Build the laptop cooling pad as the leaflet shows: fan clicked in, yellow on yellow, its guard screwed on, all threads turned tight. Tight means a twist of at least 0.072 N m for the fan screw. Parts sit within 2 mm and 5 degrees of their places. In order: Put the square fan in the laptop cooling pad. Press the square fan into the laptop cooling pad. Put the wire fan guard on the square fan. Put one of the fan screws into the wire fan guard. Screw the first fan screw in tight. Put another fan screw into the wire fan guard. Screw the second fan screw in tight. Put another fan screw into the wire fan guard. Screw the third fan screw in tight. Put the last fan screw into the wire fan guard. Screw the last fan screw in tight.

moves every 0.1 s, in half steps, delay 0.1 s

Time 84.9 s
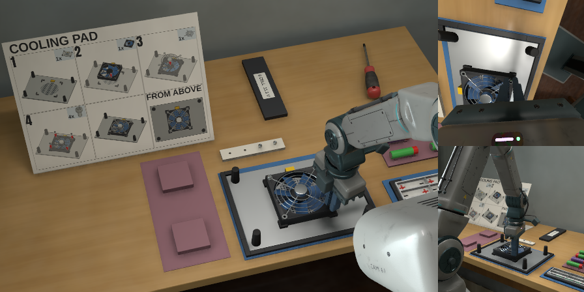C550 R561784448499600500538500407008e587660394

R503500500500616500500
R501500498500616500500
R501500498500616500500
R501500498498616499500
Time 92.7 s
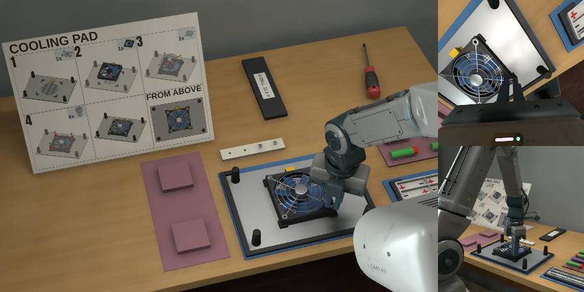C550 R561784448500600500590500456007e593661397

R500500500501616498500
R500500500501616498500
R500500500500616500500
R500502500500616500500
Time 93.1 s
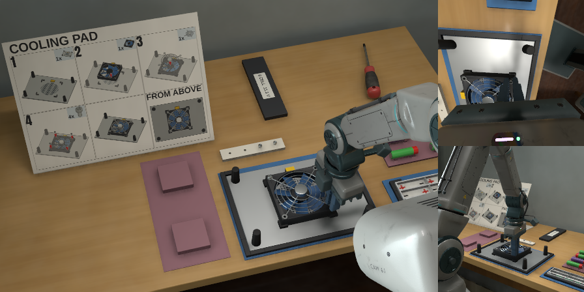C550 R561784448500600500528500404007e587660394

R500502500500616500500
R500502500500616500500e466500489
R500502500500616500500
R500502500500616500500
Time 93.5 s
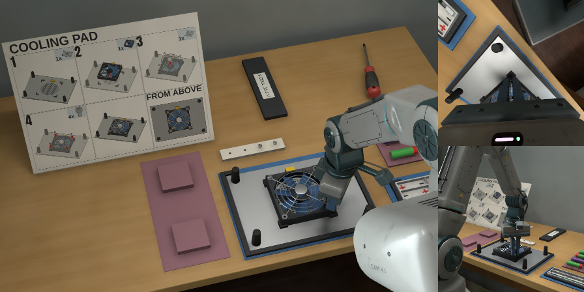C550 R561784448500600500447500415007e581660392

R500502500500616500500
R500502500502616501500
R500502500502616501500
R500502500500616500500
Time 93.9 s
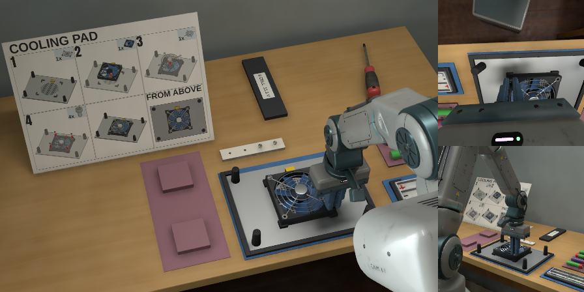C550 R561784447500600500402500482007e575660390

R500502500500616500500
R500502500500614500500
R500502500500614500500e460510487
R500502500500616500500
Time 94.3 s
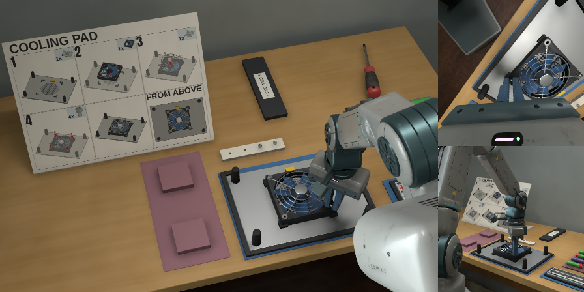C550 R561784447500600500420500560007e569661388

R500502500500616500500
R500500500500616500500
R500500500501616498500
R500502500501616498500
